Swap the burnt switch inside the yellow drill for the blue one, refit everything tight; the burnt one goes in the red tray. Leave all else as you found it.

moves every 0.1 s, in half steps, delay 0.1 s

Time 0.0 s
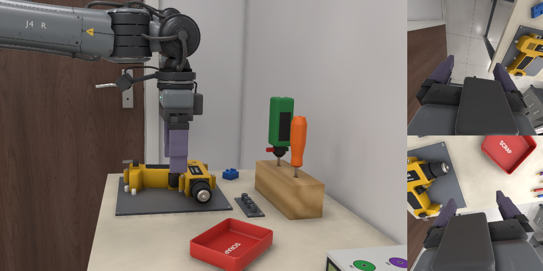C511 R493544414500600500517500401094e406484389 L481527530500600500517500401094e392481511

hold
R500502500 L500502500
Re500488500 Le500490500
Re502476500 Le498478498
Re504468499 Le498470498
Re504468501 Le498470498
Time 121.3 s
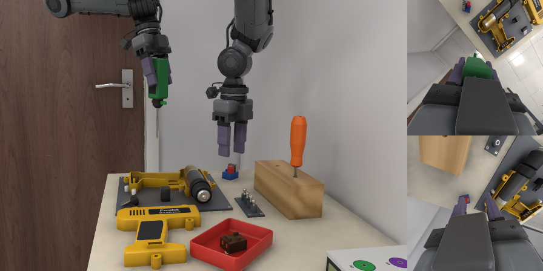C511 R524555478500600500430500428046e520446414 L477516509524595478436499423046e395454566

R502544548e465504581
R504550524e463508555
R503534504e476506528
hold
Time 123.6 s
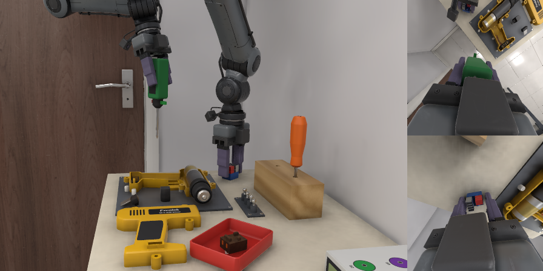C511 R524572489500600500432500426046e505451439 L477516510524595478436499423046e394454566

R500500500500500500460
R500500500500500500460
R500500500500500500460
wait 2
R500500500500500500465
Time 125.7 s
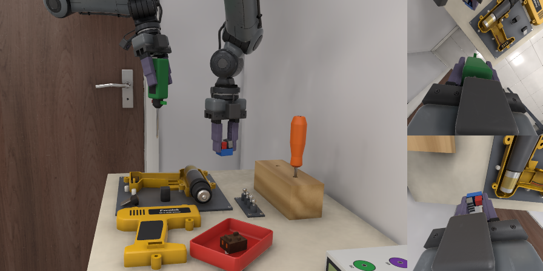C511 R519555487500600500408500462033e517448423 L477516509524595478436499423046e394454566

R478496488500576500500
R476498488500578500500e475534470
R475500486500578500500e471534470
R475502486500576500500e471532472
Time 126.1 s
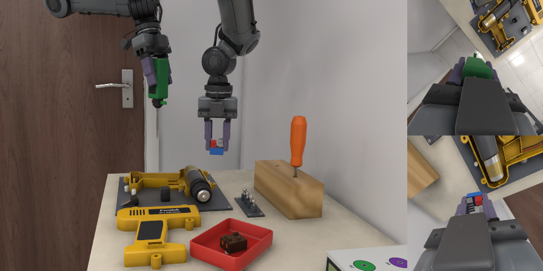C511 R514554484500600500402500520033e513454416 L477516510524595478436499423046e394454566

R473500486500576500500e469532473
R473500486500576500500
R473500486500576500500
R473500486500576500500
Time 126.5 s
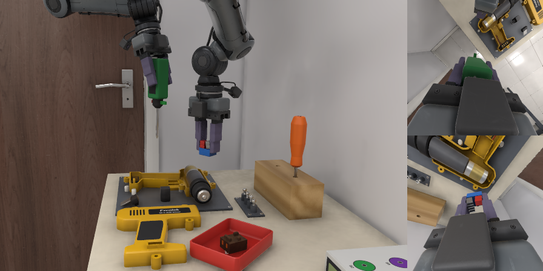C511 R509554481500600500429500570033e506461410 L477516509524595478436499423046e394454566

R473500486500578500500
R473500486500578500500
R475500486500576500500
R475502486500576500500
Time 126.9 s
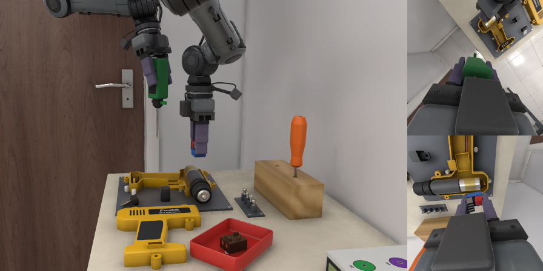C511 R503554478500600500480500598033e497467404 L477516509524595478436499423046e394454566

R473502486500576500500e439528478
R473500486500576500500
R473500486500576500500
R475500486500576500500
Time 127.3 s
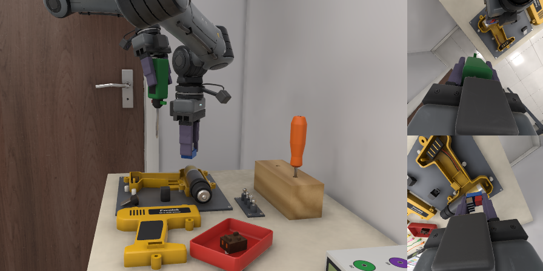C511 R497554474500600500538500593033e485473399 L477516509524595478436499423046e394454566

R473500486500576500500
R476502488500576500500
R480506489500576500500
R482508491500576500500
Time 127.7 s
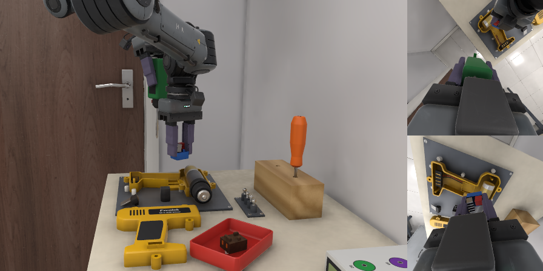C511 R491555472499600500583500556033e472476394 L477516509524595478436499423046e394454566

R483512493500572500500
R483532493500544500500
R487548492500514498500
R495534493
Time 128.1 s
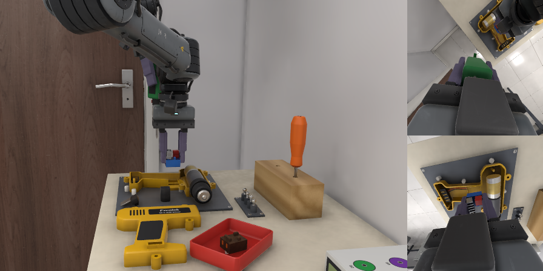C511 R487560470499600500598501518033e465477390 L477516510524595478436499423046e394454566

R498512498
hold
hold
hold
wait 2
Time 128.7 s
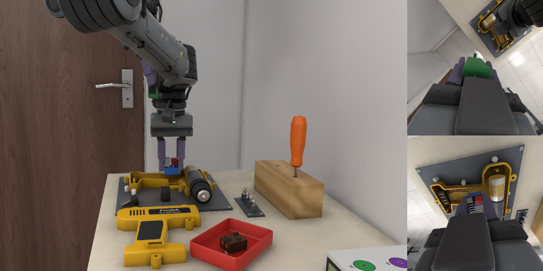C511 R487563469500600500598500518033e468477390 L477516509524595478436499423046e394454566

R500518500500502500500
R500536500
R502532500
R502520500
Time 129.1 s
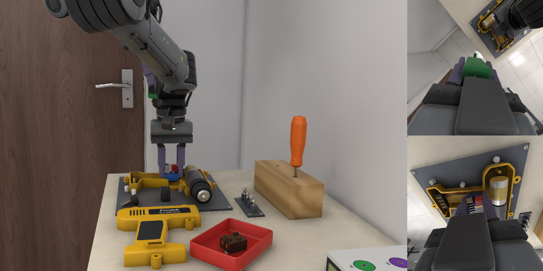C511 R487568469500600500599500517033e470476391 L477516510524595478436499423046e394454566

hold
R500502500
hold
hold
R500502500500500500513
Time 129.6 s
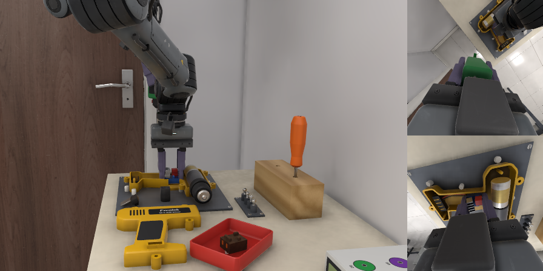C511 R487570469500600500599500517033e470476391 L477516509524595478436499423046e394454566

hold
hold
hold
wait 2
R500484500
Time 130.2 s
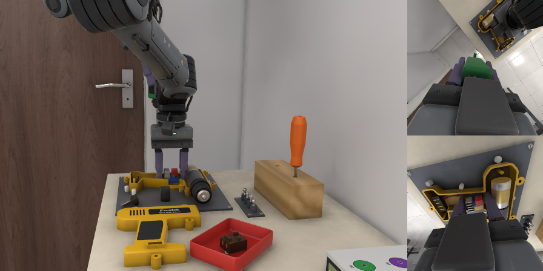C511 R487570469500600500599500517046e471476391 L477516509524595478436499423046e394454566

R500456500
R499440494500502500485
R499442484500508500500
R502454473500526500500
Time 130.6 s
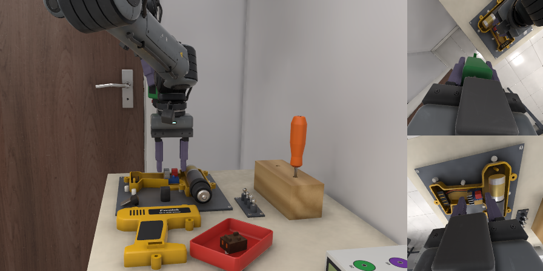C511 R487562469500600500599500516046e467477389 L477516510524595478436499423046e394454566

R501472471500552500500
R501486469498570500500
R500492465498576500500
R502496461500578500500
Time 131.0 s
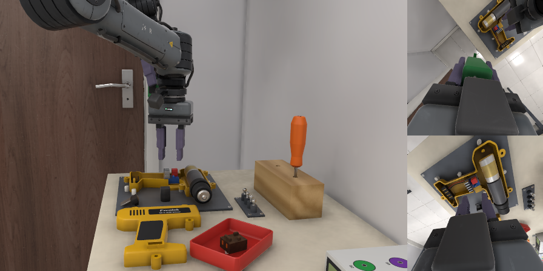C511 R487555463500600500598500482031e457476383 L477516509524595478436499423046e394454566

R501498457500578500500
R501500457500576498500
R501500457500576498500
R503504459500576500500
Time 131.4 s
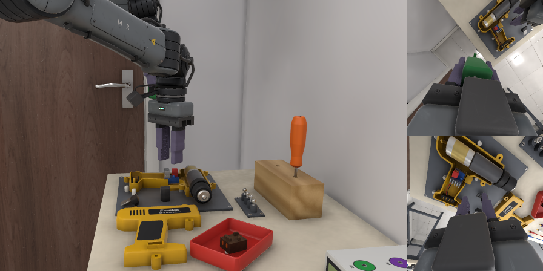C511 R487554454500600500571500430031e447475377 L477516510524595478436499423046e394454566

R502508463500576500500
R501520471500560498500
R500538478500536498500
R502538486500516500500
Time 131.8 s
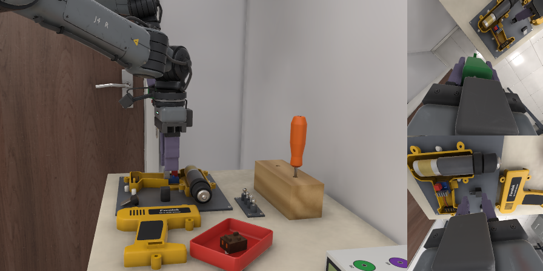C511 R488556446500600500525500403031e439473375 L477516510524595478436499423046e394454566

R501520494
hold
hold
hold
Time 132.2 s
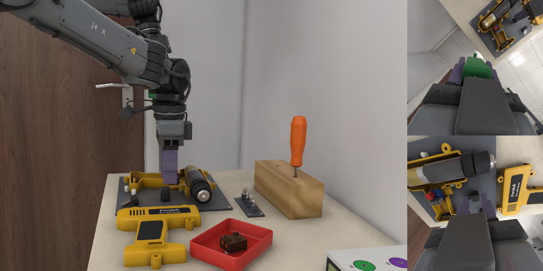C511 R488562443500600500518500402031e438473375 L477516509524595478436499423046e394454566

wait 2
R500512502
R500526502500502498500
R500528502
R498524500
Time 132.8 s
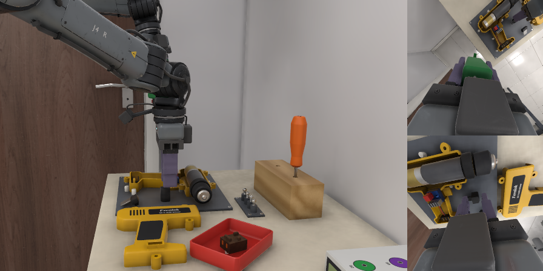C511 R488564444501600500517500401031e440473376 L477516510524595478436499423046e394454566

hold
R500504500
hold
R500500500500500500469
hold
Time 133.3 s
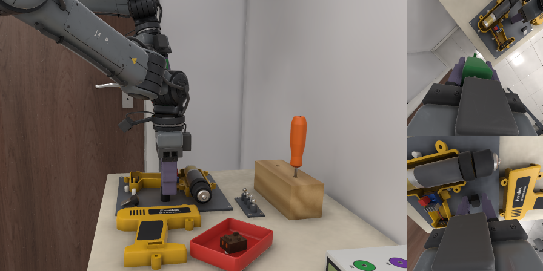C511 R488568444501600500517500401031e441473377 L477516509524595478436499423046e394454566

hold
hold
hold
hold
hold
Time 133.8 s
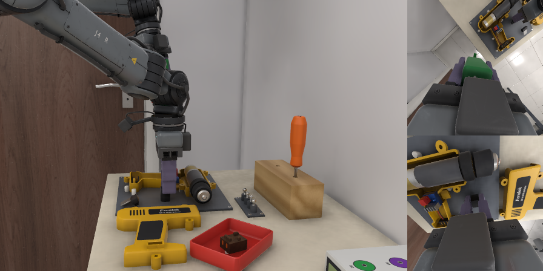C511 R488568444501600500517500401018e441473377 L477516509524595478436499423046e394454566

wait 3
R502474502
R503450504
R502444512
R503450530
